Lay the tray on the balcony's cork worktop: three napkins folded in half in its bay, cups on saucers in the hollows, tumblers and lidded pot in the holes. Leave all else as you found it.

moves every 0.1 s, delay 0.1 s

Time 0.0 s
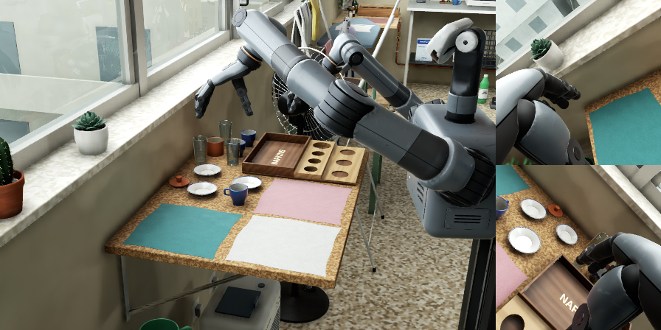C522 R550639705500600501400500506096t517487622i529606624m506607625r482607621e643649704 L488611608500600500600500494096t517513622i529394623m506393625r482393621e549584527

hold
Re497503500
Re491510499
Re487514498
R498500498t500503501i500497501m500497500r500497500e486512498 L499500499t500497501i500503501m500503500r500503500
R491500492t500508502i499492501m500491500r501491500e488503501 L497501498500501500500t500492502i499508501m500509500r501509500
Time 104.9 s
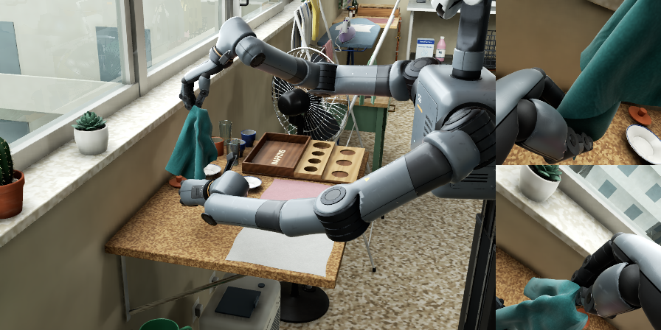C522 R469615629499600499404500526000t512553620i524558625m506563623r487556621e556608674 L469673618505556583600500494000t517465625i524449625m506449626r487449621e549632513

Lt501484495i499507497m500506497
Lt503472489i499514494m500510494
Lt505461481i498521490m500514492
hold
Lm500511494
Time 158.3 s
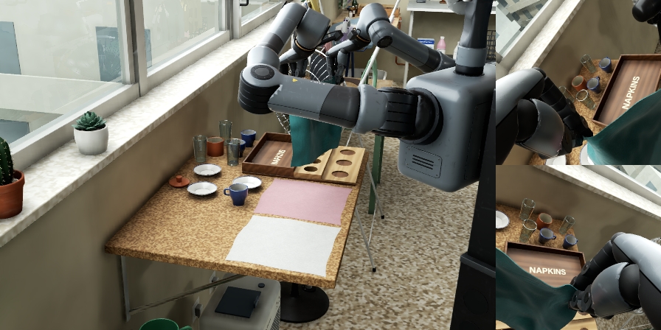C522 R575614703494600496437500578000t515544624i524552625m506553625r487548621e672613702 L540614678506600504555500416000t508455622i523459622m506444627r487453621e509587581

B500500450
R499500499 L499499499 B500500459
B500500468
L498499499 B500500477
B500500486
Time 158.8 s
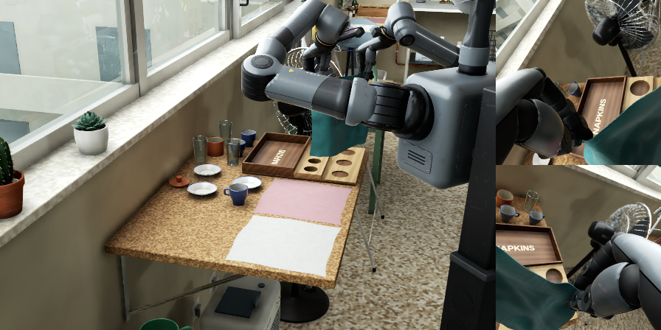C522 R595614711494600496450500587000t515544624i524552625m506553625r487548621e689613695 L557614692506600503540500409000t508454621i523459621m506443628r487453621e510587600

R498499499 L498500498
hold
hold
hold
hold
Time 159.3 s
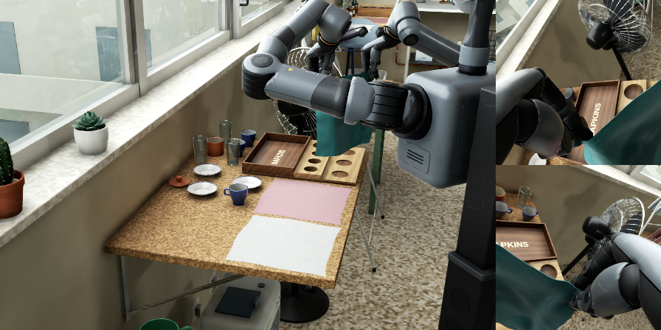C522 R596614711494600497452500588000t515544624i524552625m506553625r487548621e690613695 L558614693507600503539500408000t508454621i523459621m506443628r487453621e510587601

hold
hold
hold
hold
hold
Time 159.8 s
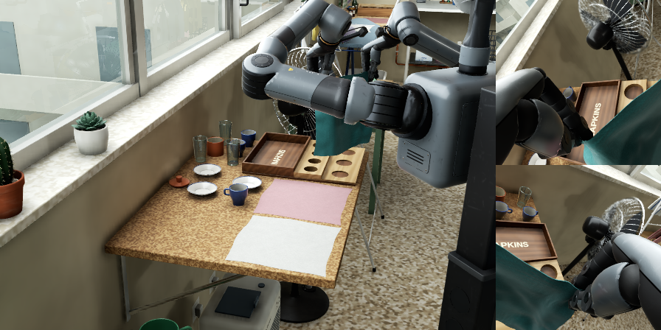C522 R596614711494600497452500588000t515544624i524552625m506553625r487548621e690613695 L558614693507600503539500408000t508454621i523459621m506443628r487453621e510587600

hold
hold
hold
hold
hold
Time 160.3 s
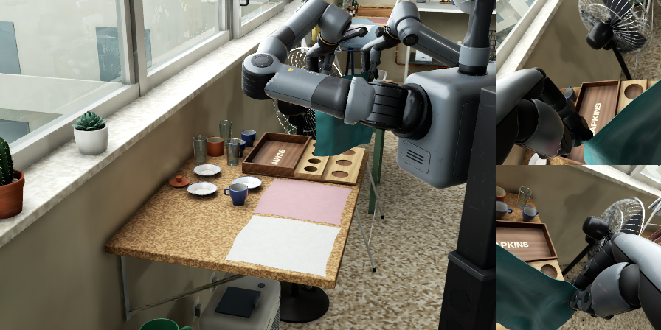C522 R596614711494600497452500587000t515544624i524552625m506553625r487548621e690613695 L558614693507600503539500408000t508454621i523459621m506443628r487453621e510587600

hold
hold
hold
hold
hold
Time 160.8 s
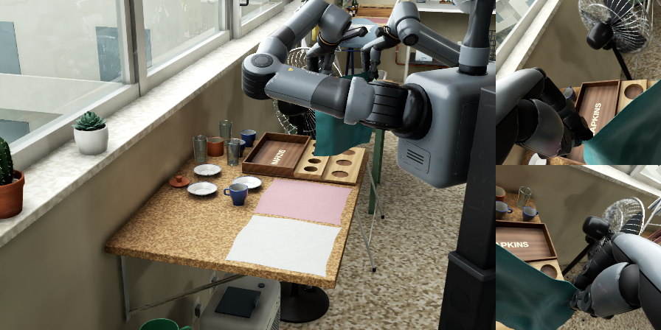C522 R596614711494600497452500588000t515544624i524552625m506553625r487548621e690613695 L558614693507600503539500408000t508454621i523459621m506443628r487453621e510587601

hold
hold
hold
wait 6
B500500496
B500500487
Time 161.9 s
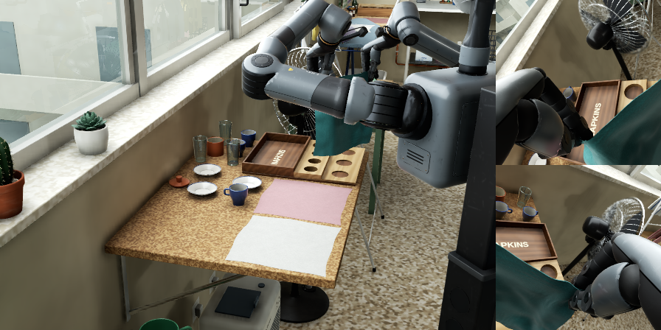C522 R597614711494600497452500588000t515544624i524552625m506553625r487548621e690613695 L558614693507600503539500408000t508454621i523459621m506443628r487453621e510587601

B500500472
R502500501 L502500501 B500500457
B500500444
R504500501 B500500436
L503499500 B500500430
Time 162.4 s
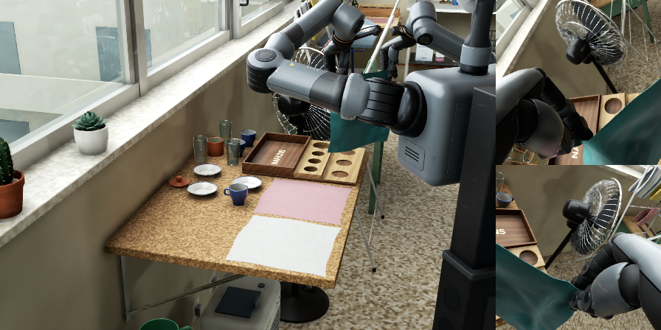C522 R619614717494600498467500594000t515544624i524552625m506553625r487548621e708613685 L578614704507600502523500403000t508454621i523459621m506443628r487453621e515587621

B500500426
B500500425
B500500428
L500500500 B500500434
B500500442
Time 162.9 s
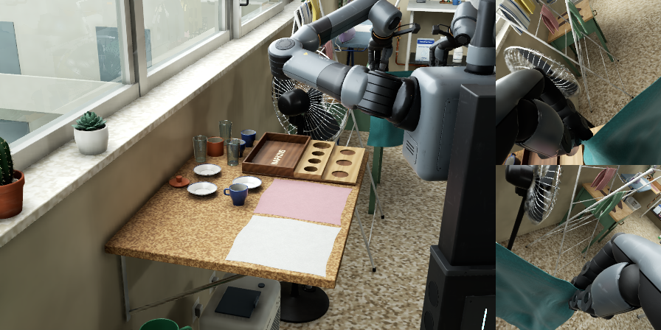C522 R656614716493600500493500600000t515544624i524552625m506553625r487548621e734613662 L614614716507600500496500400000t508453621i523459621m506443628r487453621e531587653

B500500452
L498500499 B500500465
R498500500 B500500480
R497500500 L497500500 B501500493
B509500500
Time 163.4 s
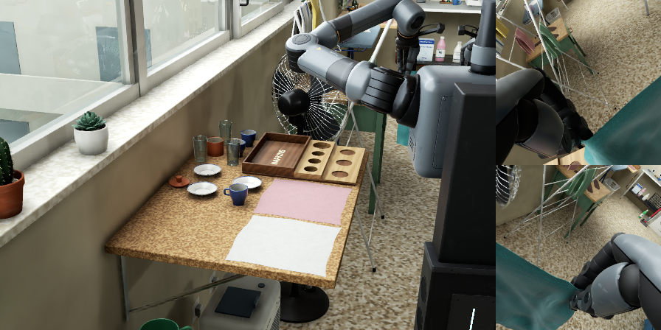C522 R672614713493600500505500600000t515544624i524552625m506553625r487548621e742613650 L629614717507600499485500401000t508453621i523459621m506443628r487453621e540587665

B521500501
R500501504 B534500501
B544500500
B552500499
L500501503 B557500499
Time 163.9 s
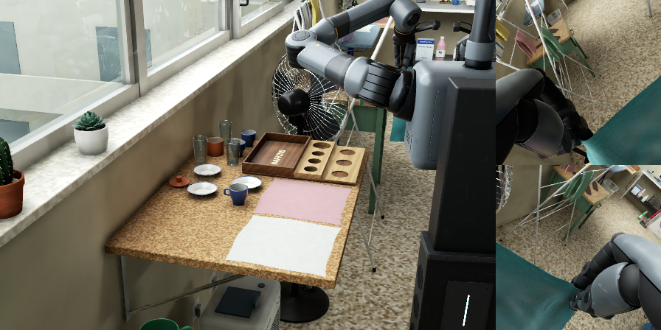C522 R673614732493600500505500600000t515544624i524552625m506553625r487548621e744613669 L631614737507600499485500401000t508453621i523459621m506443628r487453621e541587683

B559500499
B556500499
B550500499
B542500500
B531500500
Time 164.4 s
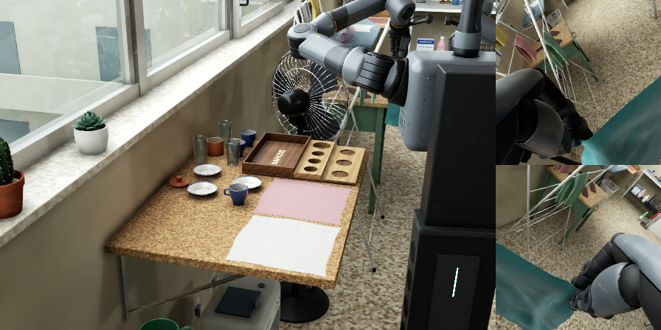C522 R676614759493600500505500600000t515544624i524552625m506553625r487548621e746613693 L633614764507600499485500401000t508453621i523459621m506443628r487453621e544587707

B519500500
B507500501
B500500506
B499500513
B499500522
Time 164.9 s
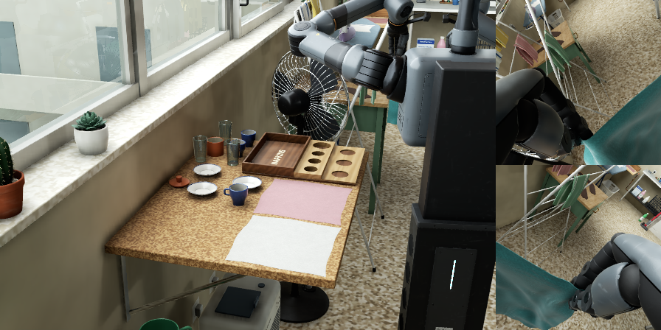C522 R675614765493600500504500600000t515544624i524552625m506553625r487548621e747613703 L633614769507600499486500401000t508453621i523459621m506443628r487453621e544587716

B500500529
R498501503 B500500536
L498500500 B500500543
B500500550
R499499497 B500500556
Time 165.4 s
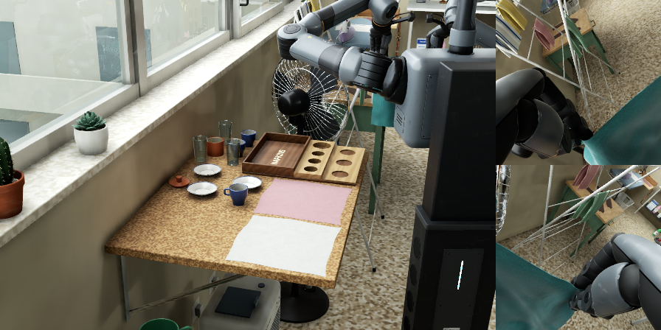C522 R655614769493600499489500599000t514544624i524552625m506553625r487548621e735613718 L612614766507600500500500400000t508453621i523459621m506443628r487453621e532587700

L499500499 B500500561
B500500565
R499500501 B500500570
B500500574
L499499499 B500500578
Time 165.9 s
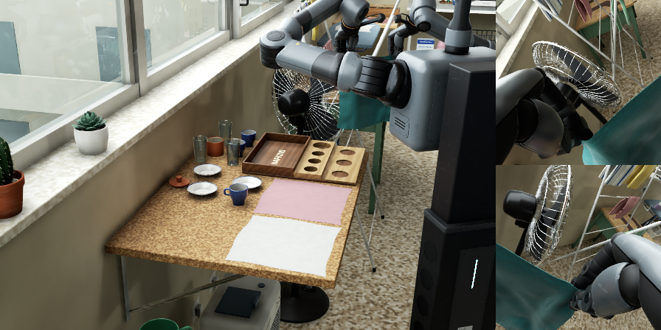C522 R620614768493600497465500594000t514545623i524551625m506554625r487548621e710613738 L580614755507600502525500403000t508453621i523459621m506443628r487453621e519587670

B500500581
B500500583
R500500499500499500500 B500500585
B500500585
B500500584
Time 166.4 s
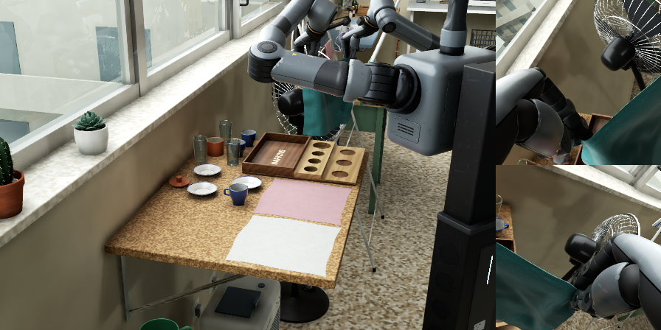C522 R580614755495600495437500578000t514545623i524551625m506554625r487548621e675613754 L545614730506600504554500416000t507453621i523459621m506443628r487453621e514587631

B500500584
B500500583
B500500580
B500500576
B500500573
